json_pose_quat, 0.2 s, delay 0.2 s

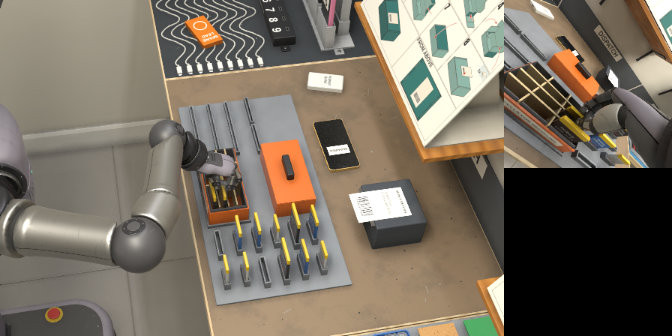R 501 -9 95, 5 0 -100, 100 -6 5, 8, tips 12 32 105, 19 53 106, 5 52 105, -8 32 49. Base. Camera 309 -1100 1433, 15 64 -76, 98 -20 3
{"arm": {"position": [0.501, -0.009, 0.095], "rotation": [0.016, 0.729, 0.684, 0.019], "gripper": 0.008, "thumb": [0.012, 0.032, 0.105], "index": [0.019, 0.053, 0.106], "middle": [0.005, 0.052, 0.105], "ring": [-0.008, 0.032, 0.049]}, "base": [0.000, 0.000, 0.000]}

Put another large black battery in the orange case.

{"arm": {"position": [0.502, -0.011, 0.115], "gripper": 0.007, "middle": [0.004, 0.052, 0.105]}}
